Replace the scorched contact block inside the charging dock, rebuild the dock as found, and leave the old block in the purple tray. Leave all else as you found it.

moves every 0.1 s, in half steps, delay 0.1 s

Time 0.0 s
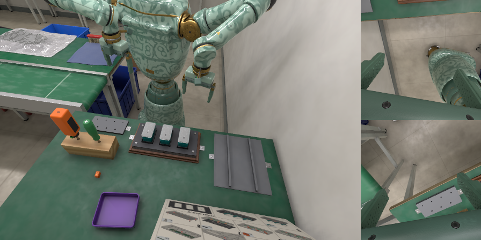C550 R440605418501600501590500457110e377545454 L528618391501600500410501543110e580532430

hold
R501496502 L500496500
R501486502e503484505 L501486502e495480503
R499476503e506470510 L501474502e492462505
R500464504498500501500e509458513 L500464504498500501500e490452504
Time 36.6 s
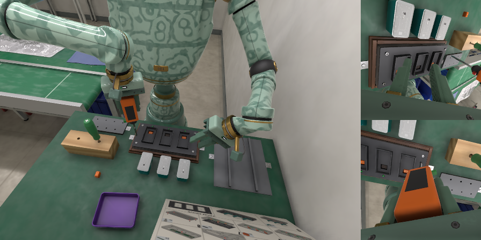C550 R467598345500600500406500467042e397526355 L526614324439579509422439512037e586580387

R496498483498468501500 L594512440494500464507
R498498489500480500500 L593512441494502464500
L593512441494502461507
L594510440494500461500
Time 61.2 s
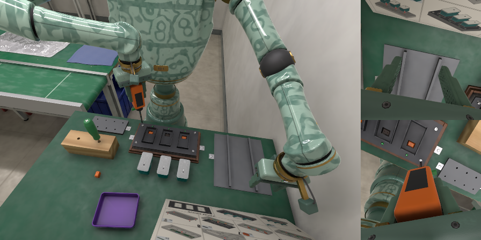C550 R468604367500600499414499449042e401528354 L575620292500600500401500514060e581560365

R498516501
R500514500
R500510500
hold
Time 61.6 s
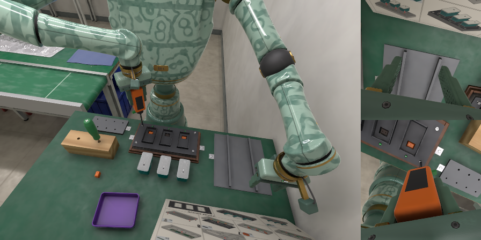C550 R468607367500600499414500449042e401531354 L575620292500600500401500514060e581560365

hold
hold
hold
hold
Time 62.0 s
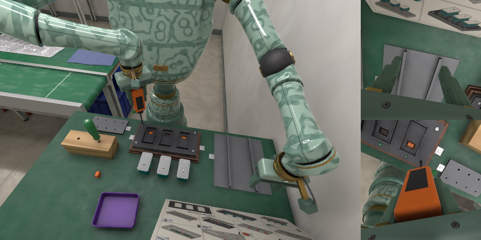C550 R468607367500600499414499449042e401530354 L575620292500600500401500514060e581560365

hold
hold
hold
hold
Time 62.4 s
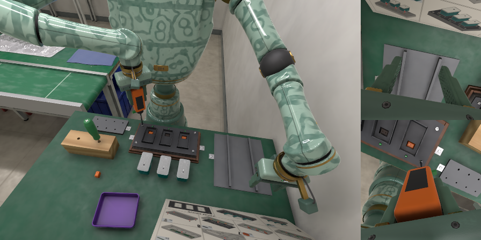C550 R468607367500600499414499449042e401530354 L575620292500600500401500514060e581560365

hold
hold
hold
hold
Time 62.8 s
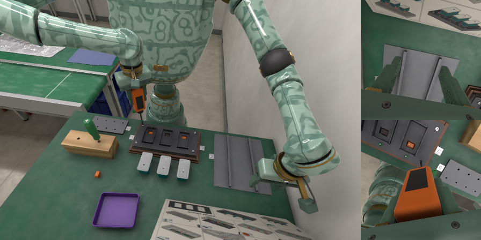C550 R468606367500600499414499449042e401530354 L575620292500600500401500514060e581560365

hold
hold
hold
hold
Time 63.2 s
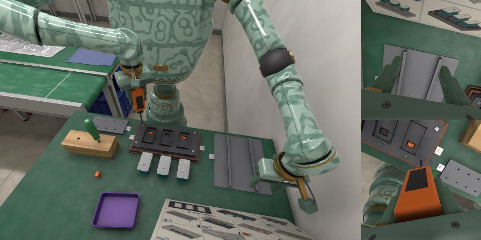C550 R468606367500600499414499449042e401530354 L575620292500600500401500514060e581560365

hold
hold
hold
hold
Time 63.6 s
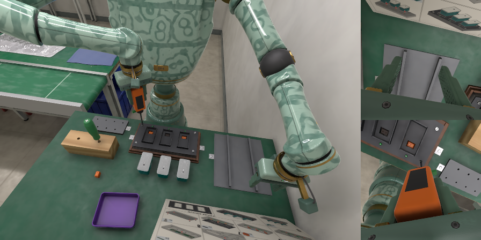C550 R468606367500600499414499449042e401530354 L575620293500600500401500514060e581560365

hold
R497516499
hold
R498516501
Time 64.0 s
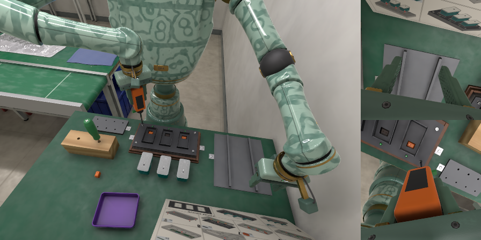C550 R468606367500600499414499449042e401530354 L575620293500600500401500514060e581560365

R498514501
hold
hold
hold
